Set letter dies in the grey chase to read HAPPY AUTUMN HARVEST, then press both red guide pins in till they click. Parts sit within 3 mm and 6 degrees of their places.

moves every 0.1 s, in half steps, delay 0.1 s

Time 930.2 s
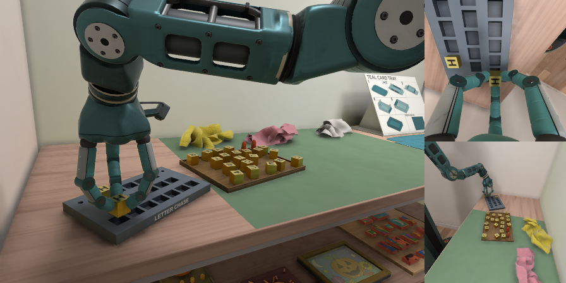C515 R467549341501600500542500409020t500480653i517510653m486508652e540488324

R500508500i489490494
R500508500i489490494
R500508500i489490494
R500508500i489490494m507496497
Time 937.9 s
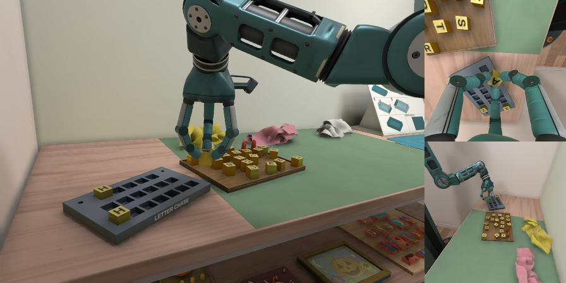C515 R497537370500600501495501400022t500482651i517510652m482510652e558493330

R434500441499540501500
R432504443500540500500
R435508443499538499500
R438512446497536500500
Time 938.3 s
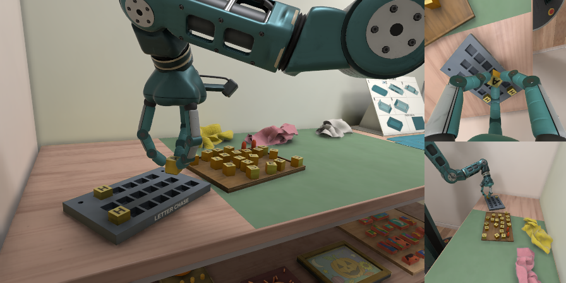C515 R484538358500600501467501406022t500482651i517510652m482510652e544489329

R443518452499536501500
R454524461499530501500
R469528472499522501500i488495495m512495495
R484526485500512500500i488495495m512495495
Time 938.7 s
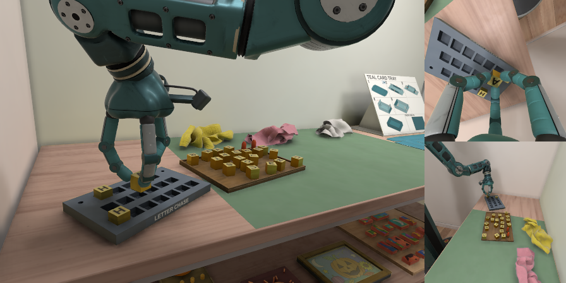C515 R473542349500600500446500416022t500482651i517510652m482510652e530482327

R493520493i488495495m512495495
R499512499i488495495m512495495
R500506500499500501500i488495495m512495495
Ri488495495m512495495
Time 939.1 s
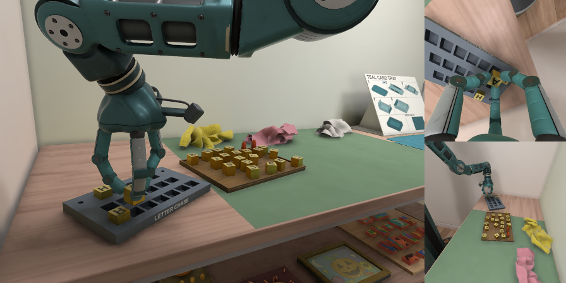C515 R471546347500600500443501418022t500482651i517510652m482510652e526480327

Ri488495495m512495495
Ri488495494m512495494
Ri488495494m512495495
R501500501t500506498i488495494m512495495
R501506501500502500500i488495495m512495495
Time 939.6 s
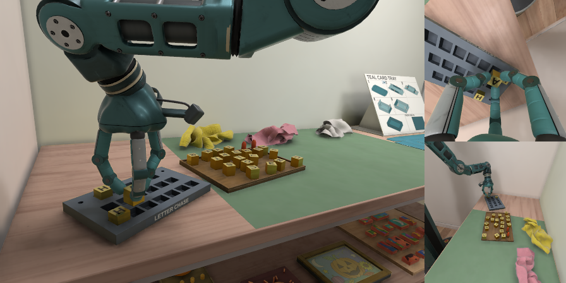C515 R471546347500600500443500418022t500482651i517510652m482510652e526480327

R500512500i488495495m512495495
R500514500t500506497i488495494m512495494
R500514500i488495494m512495494
R500512500i488495494m512495495
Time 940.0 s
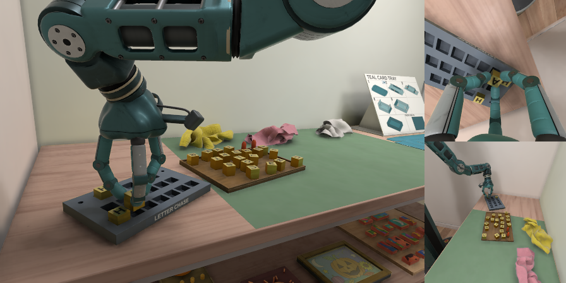C515 R471549347500600500443500418022t500482652i517510652m482510652e526479327

R500510500i488495494m512495495
R500508500i488496495m512496495
R500508500i488496495m512495495
R500510500i488496495m512495495
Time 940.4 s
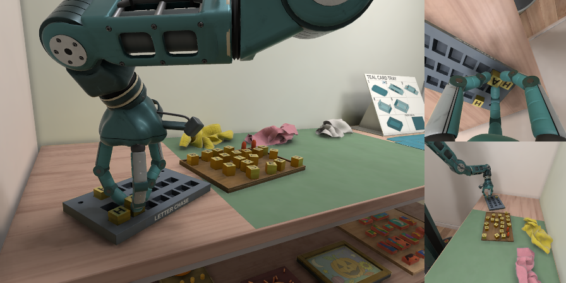C515 R471551347500600500443500418022t500482652i517510652m482510652e525479327

R500510500i488496494m512495494
R501508499i488496494m512496494
R500506500i488496494m512496494
Ri488496495m512496495
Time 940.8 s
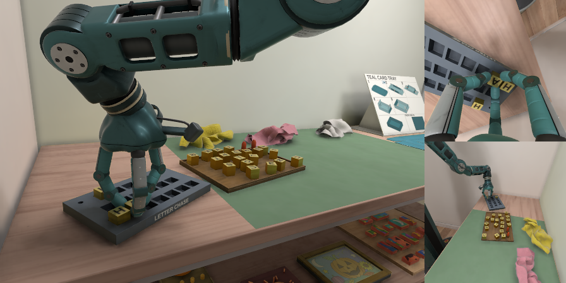C515 R471553347500600500443500418022t500482652i517510652m482510652e525478327

Ri488496495m512496495
Ri487496495m512496495
Ri487496495m512496495
Rt500504498i490497496m509497496
Rt500501500i497499499m503499499
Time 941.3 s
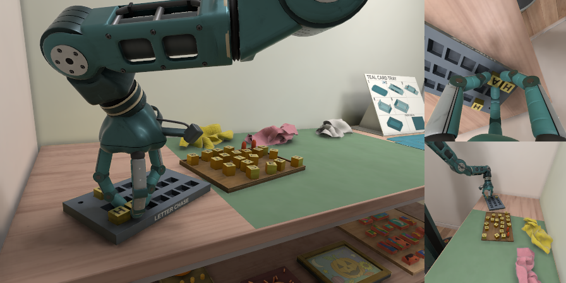C515 R471553347500600500443500418022t500482652i517510652m482510652e525478327

Rt500499500i501500500m499500500
Rt500499500i501501500m499501500
Rt500498500i502501500m499501500
hold
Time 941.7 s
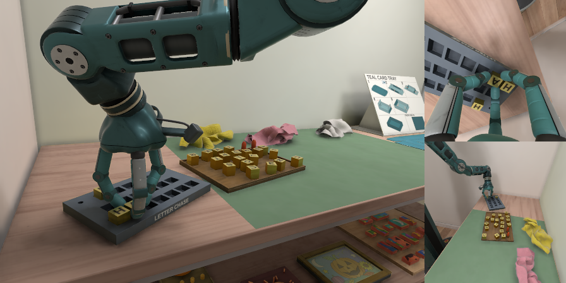C515 R471553347500600500443500418025t500481652i518511653m481511652e525478327

hold
hold
R501498499
R501484499t500499500
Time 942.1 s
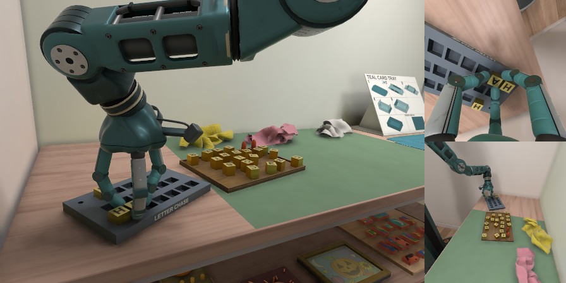C515 R471553347500600500443500418027t500479652i519511653m480511652e525478327

R501466504t500497500i501501500m499501500
R507452526
R514448552500498500500
R523458579500494500500t500499500
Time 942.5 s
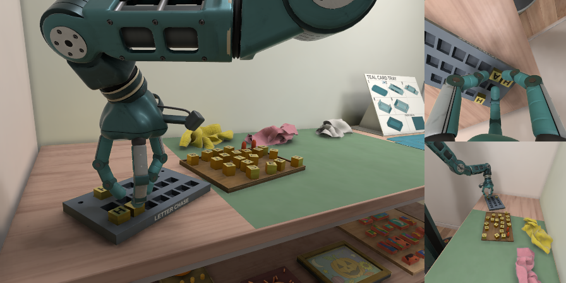C515 R472547349500600500443500418030t500477652i520512653m480512652e527480328

R529472598500494500500t500499500
R531486606500494500500i501500500
R531492609501494499500
R531498609501494499500
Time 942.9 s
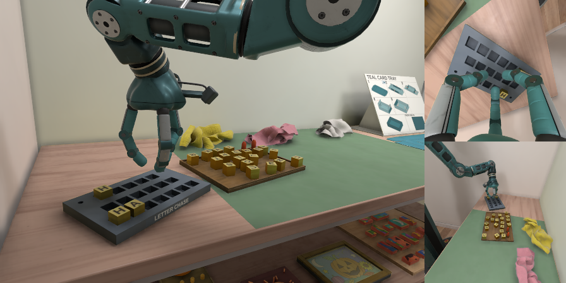C515 R477541368500600499446499416031t500476652i521512653m479512652e531482335

R530498608501494501500
R531502606501494501500
R531506606501494499500
R529512603501494499500
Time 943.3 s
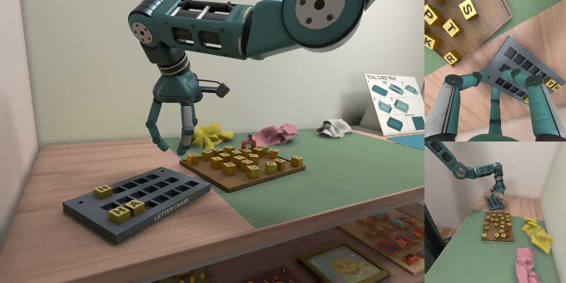C515 R484541390500600499450499414032t500476652i521512653m479512652e534481345

R528516596501494501500
R522522575501496501500
R516528553
R508524530503498500500
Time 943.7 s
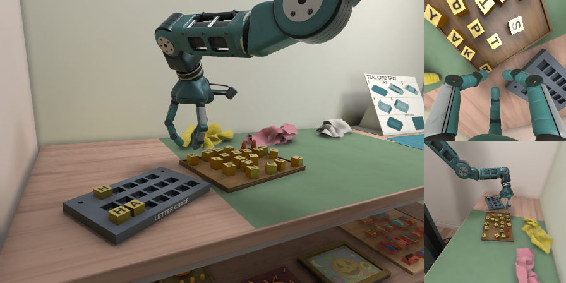C515 R489544409500600499453499412032t500476652i521512653m479512652e533477355

R504518513
R500512503
R500508500500500500500
hold
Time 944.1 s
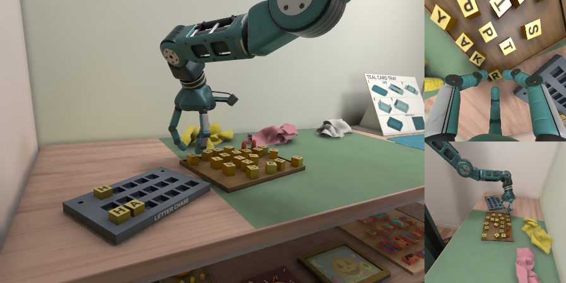C515 R490548414500600500454500411032t500476652i521512653m479512652e532475358

hold
hold
R501506499
R500514497
R501518499500498500500
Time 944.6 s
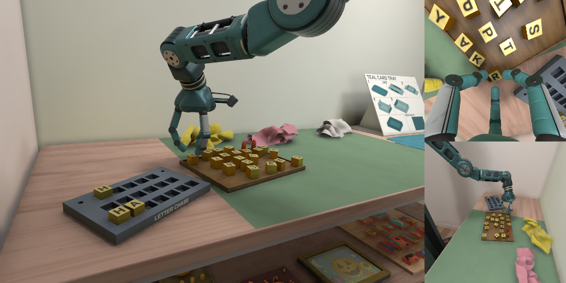C515 R490549413500600500454500411032t500476652i521512653m479512652e532475358

R500518500
R500514500
R500510500
hold
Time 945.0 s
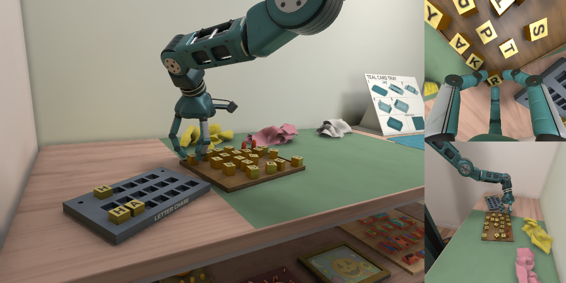C515 R491553413500600500455500411032t500476652i521512653m479512652e531474358

R500502500
hold
Rt500504500i495497500m504498500
hold
Rt500504500m504498500
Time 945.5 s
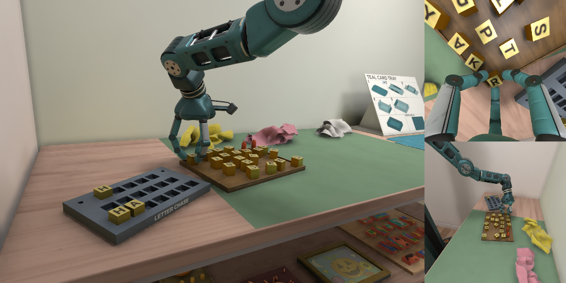C515 R491553413500600500455500411028t500478652i519511653m480511652e531474359

Rt500499500i495497500m501500500
Rt500499500i495497500
Ri495497500
Rt500503499i497498498m504498498
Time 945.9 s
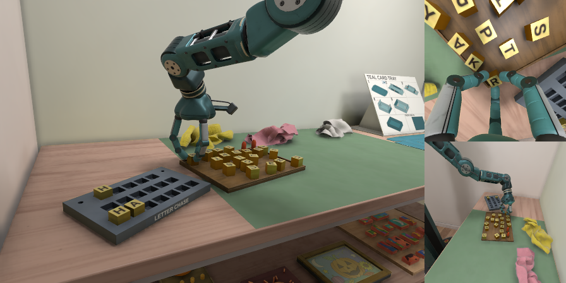C515 R491553413500600500455500411024t500477652i514508653m481511653e531474358

Rt500506498i494497496m508495497
Rt500507497i494497495m509495496
Rt500506498
Ri495497497
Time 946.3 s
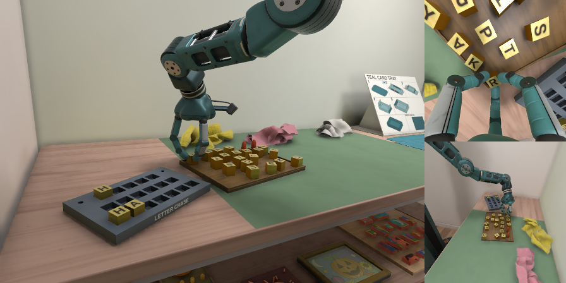C515 R491553413500600500455500411019t500479652i512507651m483510652e531474358

Rt500506498i495497498
hold
R500490500
R500472500m509495496
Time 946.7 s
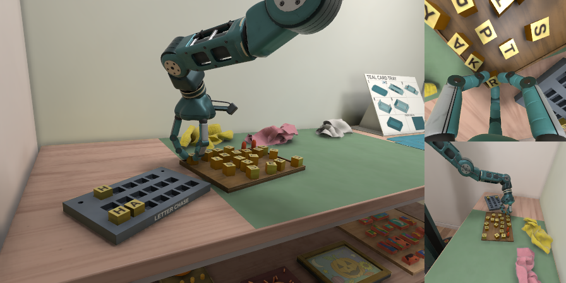C515 R491553413500600500455500411019t500479652i512507651m483510652e531474358

R499458499501506501500t500507497i494497497
R500450494504516504500
R499458490507526507500t500508497i493496496m510494495
R499472487508532509500m511494495
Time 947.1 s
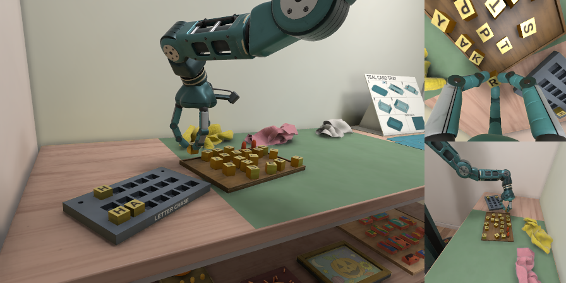C515 R491545412498600502448501414019t500479652i512507651m483510652e533476356

R498484486507536510500
R497488484507538510500t500508497
R495488483505538512500
R497490481505538512500
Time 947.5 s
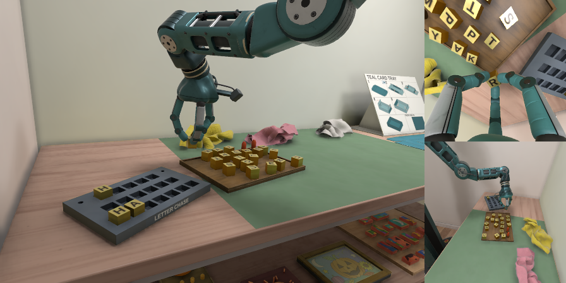C515 R490541410492599509428500431019t500479652i512507651m483510652e535478354

R497492481504538513500
R497492481503536516500
R497494481503536519500
R498496483503536519500
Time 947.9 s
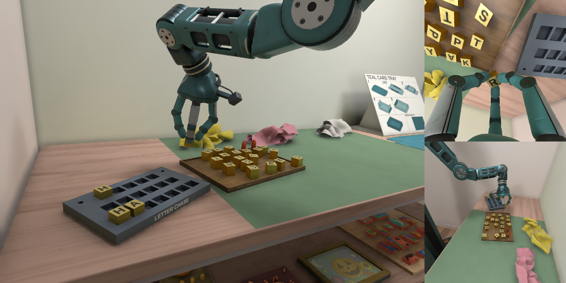C515 R489540406484598515412493452019t500479652i512507651m483510652e536480351

R497494481502536517500
R498494480500534518500
R498496480499534520500
R497498481499536520500
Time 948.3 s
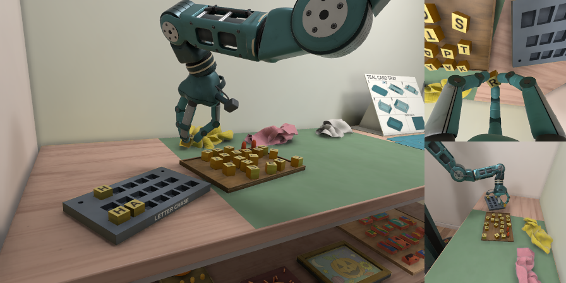C515 R488539402476595522405482475019t500479652i512507651m483510652e539483348

R497498481498534521500
R497496481498532521500t500509496i494496497
R497496481497532524500
R497496481497532524500
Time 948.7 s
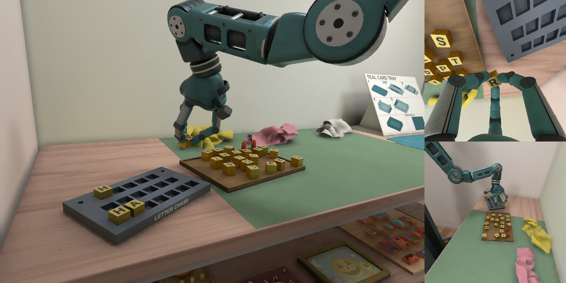C515 R487538399468591527406467499019t500480652i512507651m483510652e542485346

R498500480495532524500
R497498481492532524500
R497498481492532524500
R497498481489532524500
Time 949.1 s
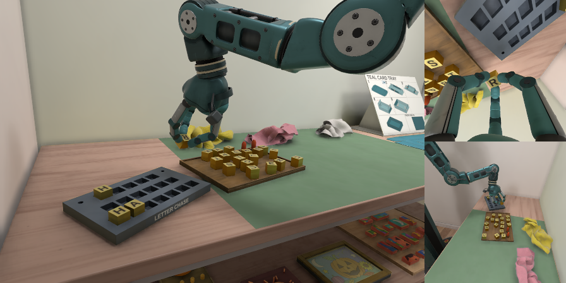C515 R486537395460586532415452522019t500480652i512507651m483510652e547488343

R497500481486530521500i494496497m512494494
R497498481485530519500
R495498480484530518500
R495498480479532516500
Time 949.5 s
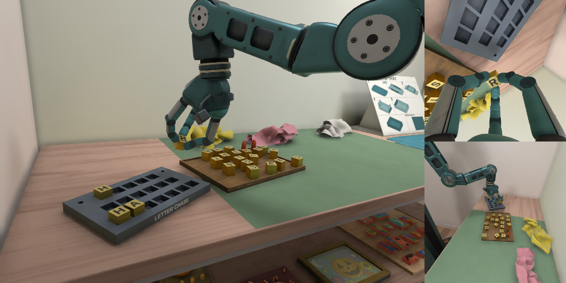C515 R485537391455583534430444545019t500480652i512507651m483510652e551490341

R495500480478532514500
R497500481478532514500
R497500481478530512500m512495494
R495498483477530507500m512495494
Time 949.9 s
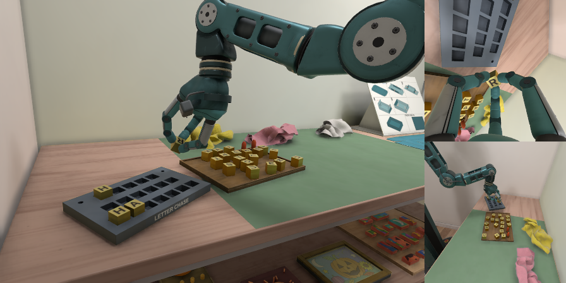C515 R484537387454583532449446567019t500480652i512507651m483510652e553490340

R494498481476530506500m512495494
R494498481476532506500m512495495
R494498481476532503500m512495495
R495498483475532499500m512495495
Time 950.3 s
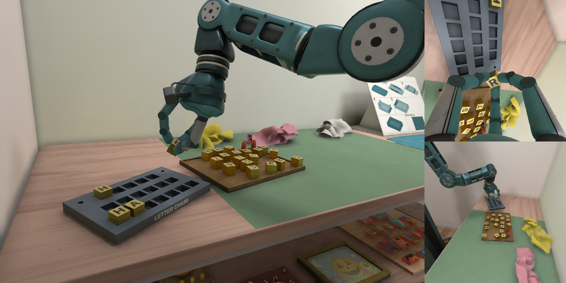C515 R483537383458586528469458585019t500480652i512507651m483510652e553490341

R495500483475530496500i494497497m512495494
R497500484476530495500m512495494
R494498484478532496500m512495494
R494498484479534498500m512495494
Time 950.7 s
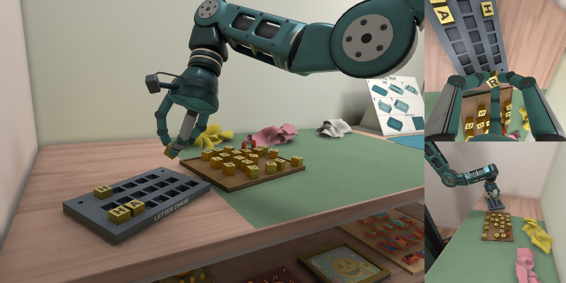C515 R482537379466592521488474596019t500480652i512507651m483510652e551489343

R494500481479536498500m512495494
R495500480480534496500m512495494
R494500481482534495500m512495494
R495500483483536493500m512495494
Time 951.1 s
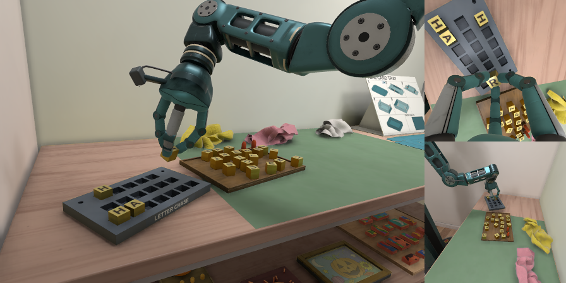C515 R481537375473595515512488599019t500480652i512507651m483510652e550489343

R495500483485536495500t500510495m512495494
R495500480486536496500m512495494
R495500480486538496500m512495494
R494500481486538494500t500509496m513495494
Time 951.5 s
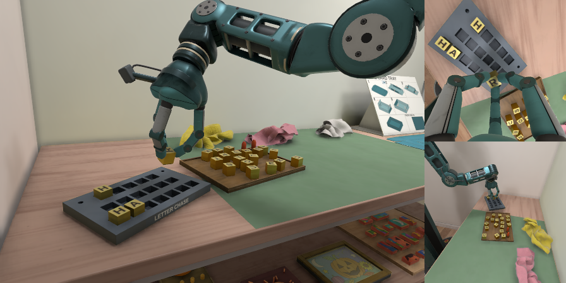C515 R480538371480597510537498593019t500480652i512507651m483510652e550489342

R495502483488538492500m513495494
R495502483489538494500m513495494
R494502481490538495500m513495494
R494502481490538495500m513495494
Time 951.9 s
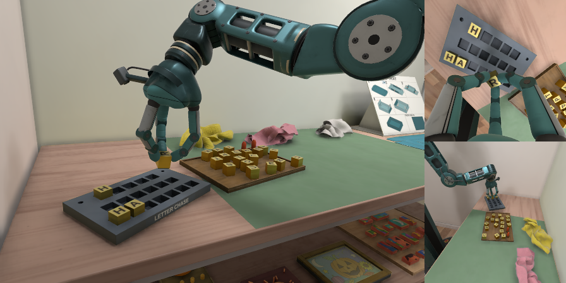C515 R479538367487599506561503579019t500480652i512507651m483510652e551490340

R495502480490538492500m513495494
R495504480492538494500m513495494
R494504481495540494500m513495494
R495504483495540494500m513495494
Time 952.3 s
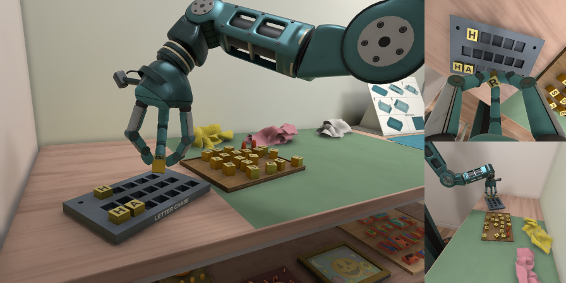C515 R478539363493600503581504559019t500480652i512507651m483510652e552491338

R495504483496540493500m513495494
R497506481496538493500m513495494
R497506481497540494500m513495494
R494506481497540497500m513495494
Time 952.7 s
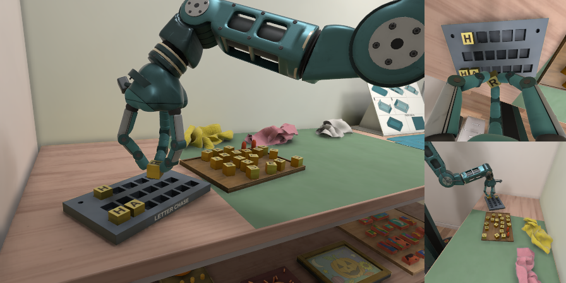C515 R477540359499600501594501534019t500480652i512507651m483510652e553491335

R495508483499540499500m513496494
R497510484500538500500m513496494
R498512486500534500500m513496494
R496514487500530500500m513496494
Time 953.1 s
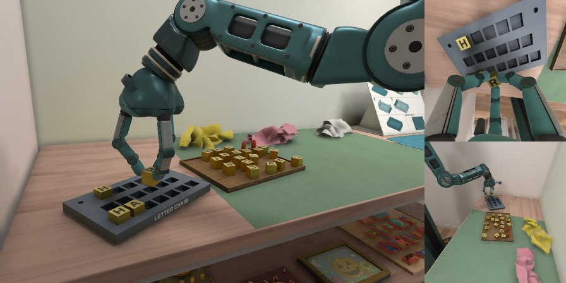C515 R477542356500600500600500507019t500480652i512507651m483510652e554492332

R499516490500522500500m513496494
R500516494500512500500m513496494
R500514497m513496494
R500508500500502500500m513496494
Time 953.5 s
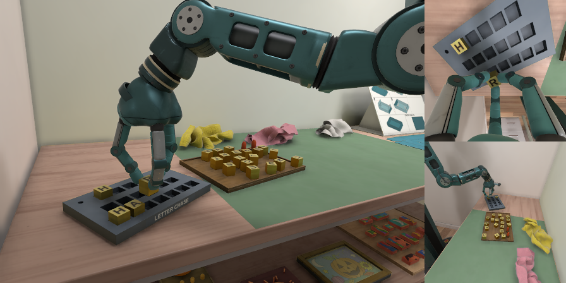C515 R476545354500600500600500493019t500480652i512507651m483510652e556493330

R500504500m513496494
Rm513496494
Rm513496494
Rm513496494
Rm513496494
R500502500m513496494
R500508500m513496494
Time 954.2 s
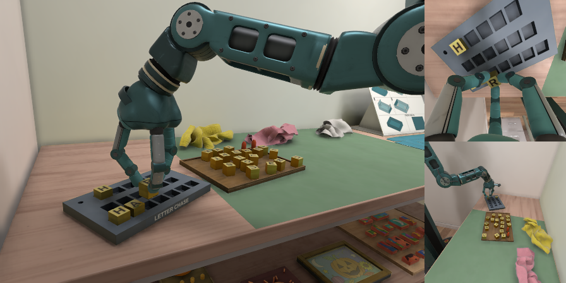C515 R476546354500600500600500493019t500480652i512507651m483510652e556493330

R500514500499502501500m513496494
R500516500m513496494
R500514500m513496494
R500510500m513496494
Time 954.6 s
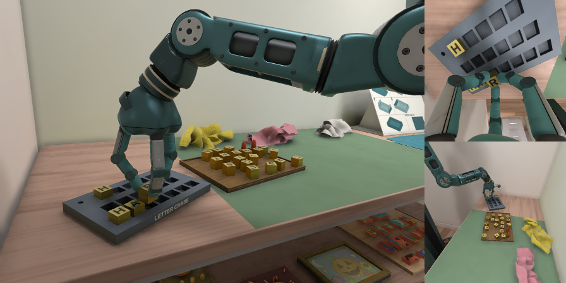C515 R476549354500600499600500492019t500480652i512507651m483510652e556493330

R500508500i493496497m514496494
R500508500m514496494
R500510500m513496494
R500510500m513496494
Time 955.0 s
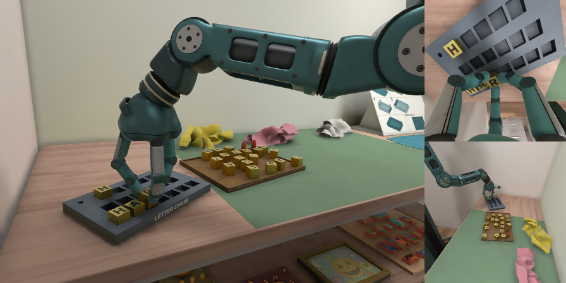C515 R476551354500600499600500492019t500480652i512507652m483510652e556493330

R500508500m513496494
R500508500m513496494
Rm513496494
Rm513496494
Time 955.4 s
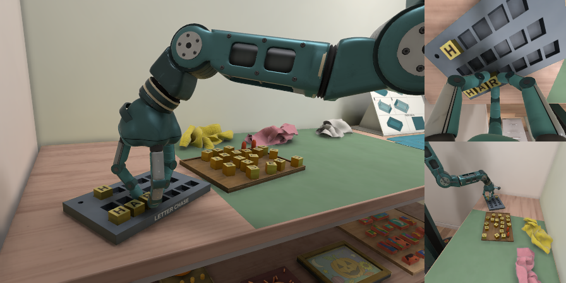C515 R476553354500600499600500492019t500480652i512507652m483510652e556493330

Rm513496494
Rm513496494
Rm513496494
R500500500t500504498i497498498m507498497
Rt500499500i499500500m501500500
Ri501501500m499500500
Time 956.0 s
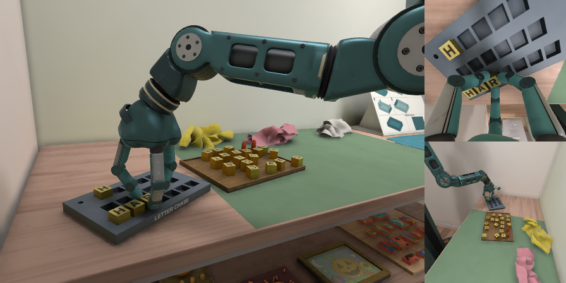C515 R476553354500600499600500492019t500479652i512507652m483510652e556493330

Rt500499500i502501500m499501500
Rt500499500i502501500m498501500
hold
Rt500499500
hold
R500490500
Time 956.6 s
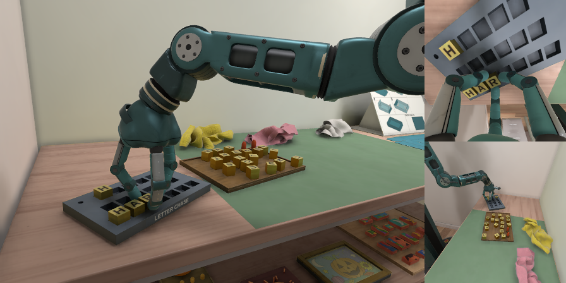C515 R476553354500600499600500492025t500477652i514508652m481511652e556493330

R500474500i505503500
R511458512i507504500m499501500
R528448531500496500500
R548452553500494500500t500499500
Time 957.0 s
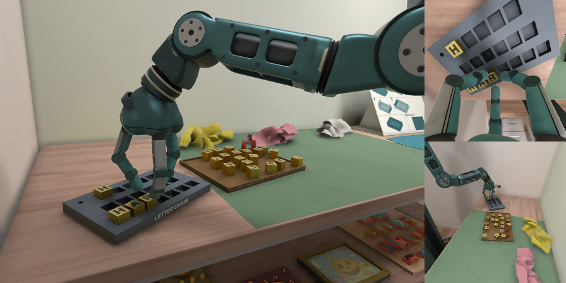C515 R477547356499600499600501492029t500476652i518511652m480511652e556493330

R564466571500492500500
R575482580501490499500
R576490585501490499500
R576494585500490497500m499500500
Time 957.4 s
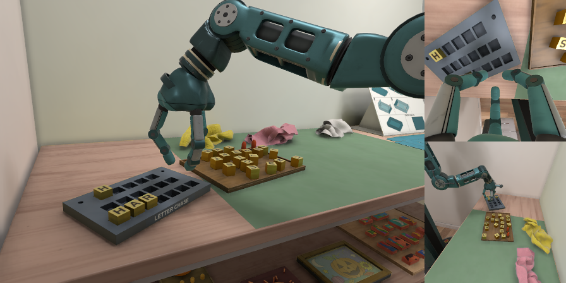C515 R491541370499600500600501498032t500476652i521512652m479512652e562494332

R578498586499490499500
R576500587500492500500
R576502585501492499500
R575500586501490499500
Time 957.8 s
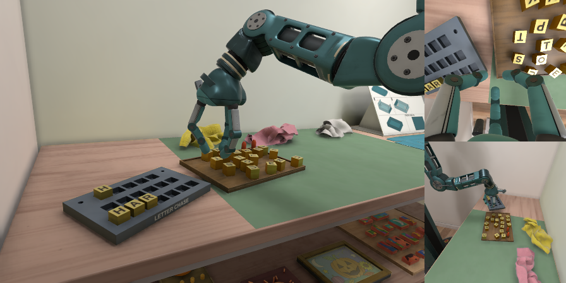C515 R507540388499600499600501504032t500475652i521512652m479512652e564493337

R576500585501490499500
R576500585501490499500
R578500586500490497500
R576500587500490497500
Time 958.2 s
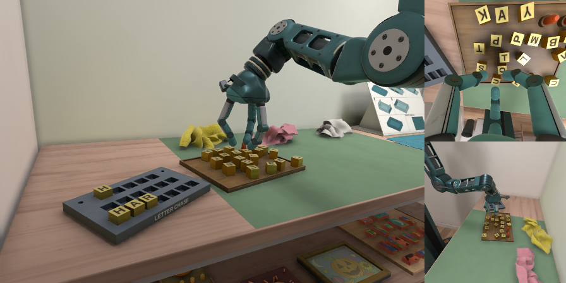C515 R522541406499600500599501512032t500475652i521512652m479512652e565492346

R576502587501492499500
R575508583501492499500
R571514579501492499500
R563520570500492500500
